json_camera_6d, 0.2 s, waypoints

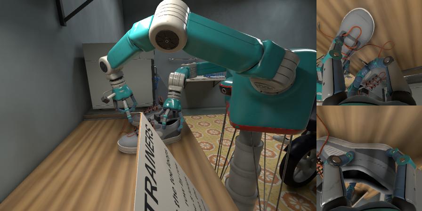R 48 95 690, -18 98 -7, 90 13 -42, 83, tips 0 -50 123, 56 0 123, 0 47 123, -56 0 123. L -130 31 670, 22 88 42, -94 31 -16, 0, tips 0 5 111, 76 0 122, 0 -7 112, -77 0 122. Base. Camera 364, -3 -95 -30
{"right": {"position": [0.048, 0.095, 0.690], "rotation": [0.403, 0.136, 0.905, 0.898, 0.135, -0.420], "gripper": 0.083, "thumb": [0.000, -0.050, 0.123], "index": [0.056, 0.000, 0.123], "middle": [0.000, 0.047, 0.123], "ring": [-0.056, 0.000, 0.123]}, "left": {"position": [-0.130, 0.031, 0.670], "rotation": [0.276, 0.357, -0.893, -0.935, 0.315, -0.163], "gripper": 0.000, "thumb": [0.000, 0.005, 0.111], "index": [0.076, 0.000, 0.122], "middle": [0.000, -0.007, 0.112], "ring": [-0.077, 0.000, 0.122]}, "base": [0.000, 0.000, 0.000]}

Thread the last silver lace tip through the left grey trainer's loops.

{"right": {"position": [0.047, 0.095, 0.690], "rotation": [0.402, 0.141, 0.905, 0.898, 0.132, -0.420], "gripper": 0.069, "thumb": [0.001, -0.021, 0.117], "index": [0.006, 0.002, 0.109], "middle": [0.010, 0.001, 0.107], "ring": [-0.020, 0.002, 0.119]}, "left": {"position": [-0.069, 0.061, 0.654], "rotation": [0.492, 0.436, -0.753, -0.818, 0.528, -0.229], "gripper": 0.000, "thumb": [0.000, -0.011, 0.095], "index": [0.077, 0.000, 0.121], "middle": [0.000, 0.019, 0.085], "ring": [-0.078, 0.000, 0.121]}, "base": [0.001, 0.000, 0.000]}
